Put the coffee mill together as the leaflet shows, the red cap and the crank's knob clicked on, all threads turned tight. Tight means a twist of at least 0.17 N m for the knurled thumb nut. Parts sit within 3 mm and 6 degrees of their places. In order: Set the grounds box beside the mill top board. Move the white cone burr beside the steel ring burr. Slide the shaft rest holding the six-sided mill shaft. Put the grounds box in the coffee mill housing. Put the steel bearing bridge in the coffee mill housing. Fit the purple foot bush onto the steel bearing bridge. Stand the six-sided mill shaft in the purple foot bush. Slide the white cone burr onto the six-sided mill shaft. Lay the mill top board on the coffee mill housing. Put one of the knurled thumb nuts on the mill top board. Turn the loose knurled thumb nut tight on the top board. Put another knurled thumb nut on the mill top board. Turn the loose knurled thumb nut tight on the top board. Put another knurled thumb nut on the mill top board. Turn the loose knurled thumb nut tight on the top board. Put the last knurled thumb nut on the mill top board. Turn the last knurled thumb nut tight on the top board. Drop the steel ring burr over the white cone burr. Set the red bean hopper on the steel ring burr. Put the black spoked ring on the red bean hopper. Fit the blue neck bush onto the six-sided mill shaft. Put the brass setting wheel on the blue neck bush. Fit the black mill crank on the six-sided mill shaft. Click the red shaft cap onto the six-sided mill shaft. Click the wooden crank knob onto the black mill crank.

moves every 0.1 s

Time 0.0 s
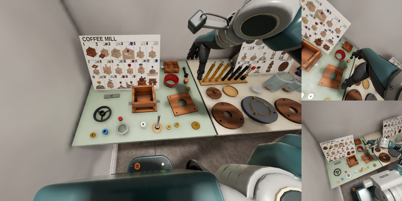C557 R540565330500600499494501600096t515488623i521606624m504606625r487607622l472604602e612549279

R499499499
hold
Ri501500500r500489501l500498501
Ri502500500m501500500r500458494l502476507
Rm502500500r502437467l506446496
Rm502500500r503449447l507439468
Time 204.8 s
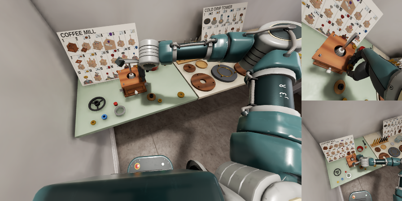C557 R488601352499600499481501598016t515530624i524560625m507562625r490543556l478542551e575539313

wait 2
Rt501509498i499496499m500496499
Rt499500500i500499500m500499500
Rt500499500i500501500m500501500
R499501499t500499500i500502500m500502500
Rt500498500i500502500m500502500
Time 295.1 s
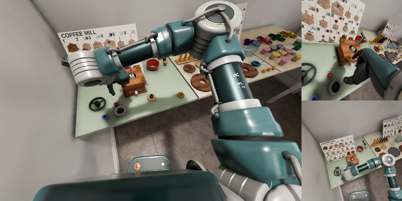C557 R460594330491599504537500593047t516505624i515591625m506543574r490540566l479539559e537533320

R499513478501466507500
R499517481500466507500e540516501
R498519484499466507500e540517499
R497522486498466507500e541522498
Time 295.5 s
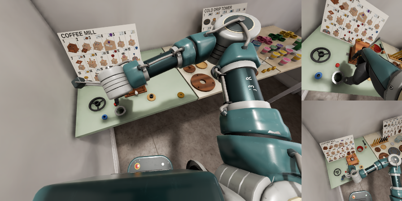C557 R459601321480598496483501599047t515504624i515589625m506543574r490540566l479539559e552538320

R497524488498466507500e539526496
R496527490497466507500e532525494
R495529491496467506500
R495527494496473504500
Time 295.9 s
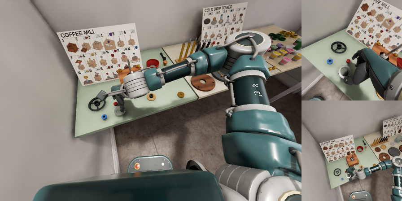C557 R458611315476595481439501579047t515504624i515589625m506543574r490540566l479539559e564547319

R496523496497480503500
R497516498498489502500
R498509499499496501500
R499504499
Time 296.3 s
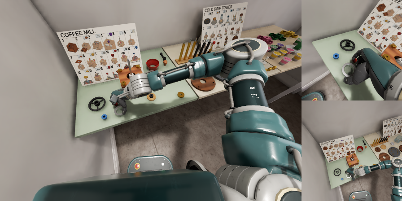C557 R457617314478594473425501566047t515504624i515589625m506543574r490540566l479539559e566550318

R499502499500500500500
hold
hold
hold
R500506500
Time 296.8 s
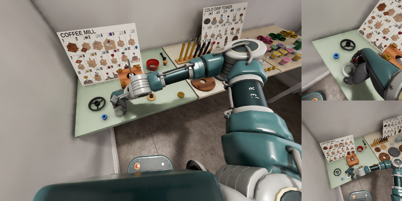C557 R457618314478594473425501566047t515504624i515589625m506543574r490540566l479539559e566551318

R500512500
R500516500
R500514500
R499510499e498502501
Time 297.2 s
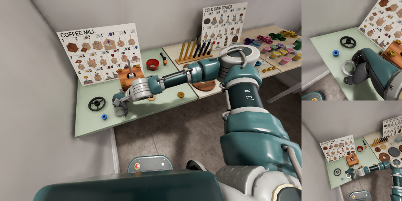C557 R457624314478594473425501566047t515504624i515589625m506543574r490540566l479539559e566555318

R499505499e498500500
hold
hold
hold
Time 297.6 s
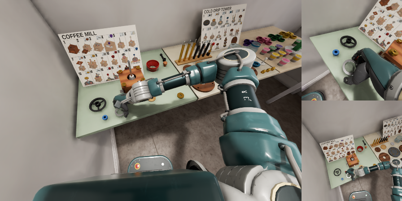C557 R457627314478594473425501566047t515504624i515589625m506543574r490540566l479539559e565557319

hold
Rt501502500i500496500
Rt501504500i500493500
Rt500504500
Rt500504500i500494500
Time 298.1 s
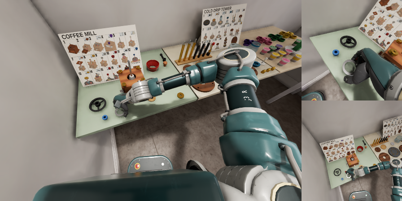C557 R457627314478594473425501566040t515508624i515584625m506543574r490540566l479539559e565557319

Rt500504500i500499500
Rt500504500
Rt500502500i500497500
Rt501509500i501488500m500500498r500500498l500501499
Rt501517498i501480498m500500497r500500497l501500497
Rt501520498i502479497m500500497
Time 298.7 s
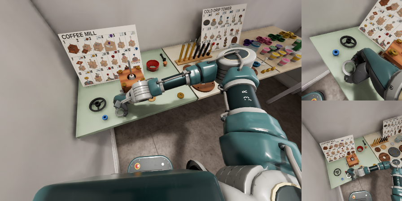C557 R457627314478594473425501566036t515510625i515580625m506543573r490540564l479539558e565557319

Rt501522497i502479496m500500497r500500497l501501497
Rm500500497r500500497l501500497
Rm500500497l500500498
Rm500500497r500500497l500500498
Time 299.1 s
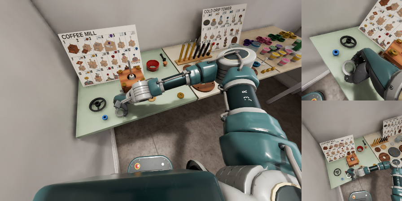C557 R457627314478594473425501566035t515511624i515580625m506543569r490540561l479539554e565557319

hold
R499497499m500500497r500501497l500501498
R500485501500501500500
R501470505500504500500m500500497
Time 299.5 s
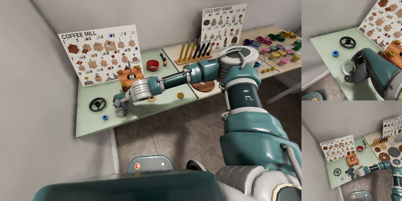C557 R457623315477594473426501567035t515511624i515580625m506543565r490541558l479540552e566556318

R503454512501509500500m500501498r500501499l500501499
R506446518500514500500e509464494
R508443525500518500500
R509444528500520500500t502522497m500501499r499501499l500501499
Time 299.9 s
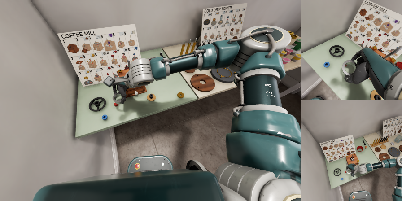C557 R460601324472594479441501581036t515511624i515580625m506544564r490541557l478541551e569542316

R510447531500522500500
R511450534500522500500e504471492
R512453538500522500500e501474493
R513457542500522500500e500476493
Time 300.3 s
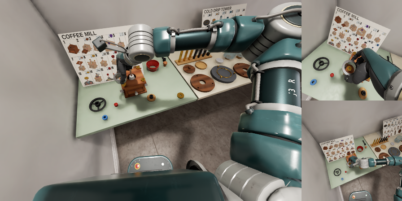C557 R465582339466593488470501595036t515511624i515580625m506545563r490542556l478542551e571531313

R515463546500520500500e499483495
R515470548501518500500e497488497
R513482542501513500500e497494499
R509494532501508500500
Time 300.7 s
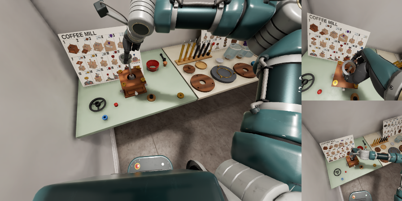C557 R471572358465593496492501600036t515511624i515580625m506545563r490542556l478542551e570526311

R505501517
R501504505
R499503499
R499501498500501499500t503522497r500501499
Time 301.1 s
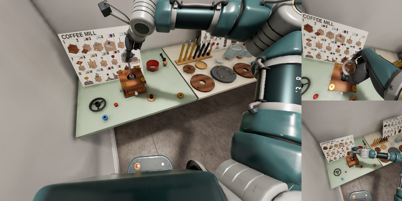C557 R472573361465593497493500600036t515511624i515580625m506545563r490542556l478542551e570527312

hold
R499499499500500500500
hold
hold
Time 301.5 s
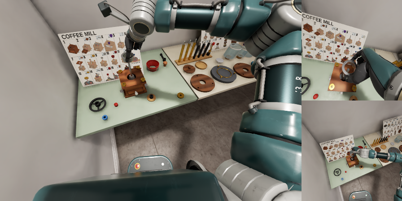C557 R472573361465594497494501600036t515511625i515580625m506545563r490543556l478542551e570527312

hold
R498515498
R497532497
R497542497
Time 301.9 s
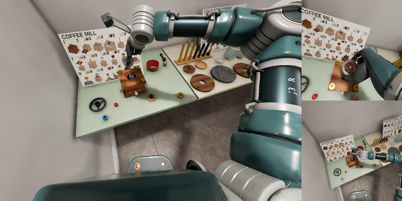C557 R471581360465594497494501600036t516511625i515580625m506545563r490543556l478542551e570530313

R497541498e499519506
R498540498e497519506
R499538498e498519505
R500525499e500514503
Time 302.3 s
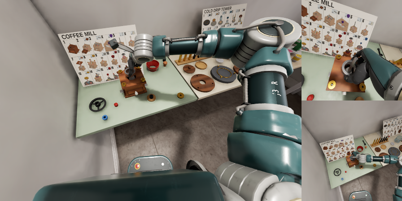C557 R471598360465594497494501600036t516511625i515580625m506545563r490543556l478542551e569538315

R500511499e501506501
R499501499
hold
hold
hold
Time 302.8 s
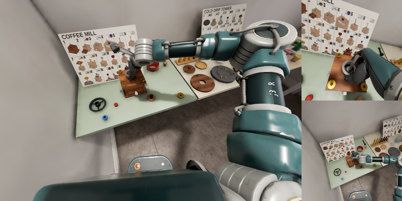C557 R471599360465594497494500600036t516511625i515580625m506545563r490543556l478542551e569540316

hold
R500499499
hold
R500501500
R500502500
R500503500
R499503500
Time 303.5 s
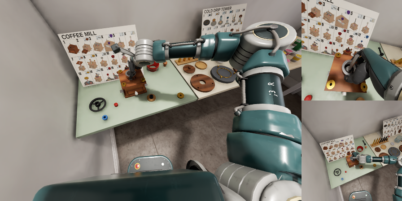C557 R471600360465594497494500600036t516511625i515580625m506545563r490543556l478542551e569540316

R498503499
R498501498
R499500496
R500500496
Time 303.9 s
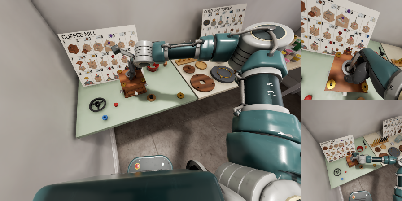C557 R471601360465594497494500600036t516511625i515580625m506545563r490543556l478542551e569541316

R501500498
R501500501
hold
R499500501
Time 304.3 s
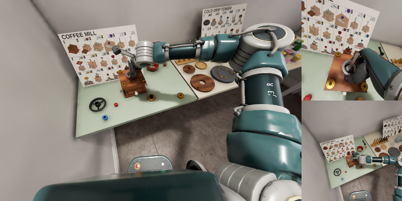C557 R472602360465594497494501600036t516511625i515580625m506545563r490543556l478542551e569541316

R498501500
R498502499
R499501498
hold
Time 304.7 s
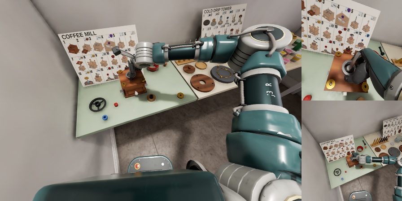C557 R471602360465594497494501600036t516511625i515579625m506545563r490543556l478542551e569542316

hold
hold
R500501499
R500503500
R500504499
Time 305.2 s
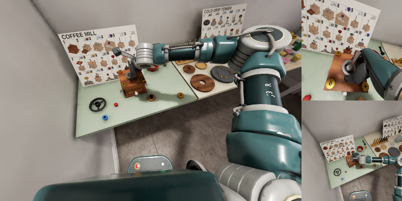C557 R471603360465594497494501600036t516511625i515579625m506545563r490543556l478542551e569542316

R500503499
R500502499
hold
Rt500521497
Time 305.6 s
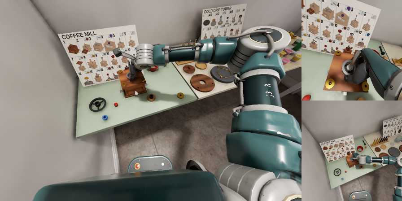C557 R472604361465594497494501600036t516511625i515579625m506545563r490543556l478542551e569543316

hold
R499501499t500516498i501485498
Rt500505500i500495500
R499500499t500499500i500501500
R499499499t500499500i500501500
R499498499t500499500i500502500
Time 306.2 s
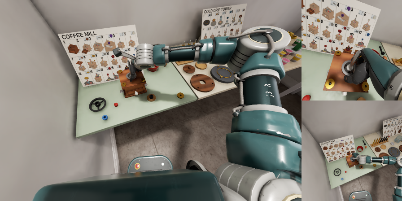C557 R472604361465594497494501600039t516509625i515581625m506545563r490543556l478542551e569543316

R499493499t500498500i500503500
R499487499t500496500i500505500m500499502r500499501l500499501
R499480499t499498500m500499505r500499502e500489498
R499477499i500503500m500498507r500498506l501498505e501485497
